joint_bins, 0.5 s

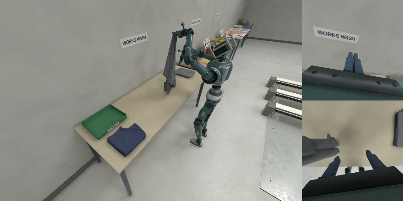R joints 94 16 -67 83 -102 106 -125, 523 -41 429, 24 5 -97, 15 -99 -1, 80. L joints 134 34 -80 82 -113 68 -134, 564 155 820, 98 -15 -15, -15 -99 0, 4. Torso joints 502. Base. Camera -185 1534 1110, 48 -61 -62, -80 -61 -2

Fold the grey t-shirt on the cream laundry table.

109 194 163 185 159 115 124 184 132 122 132 112 131 124 117 13 128 128 128 128
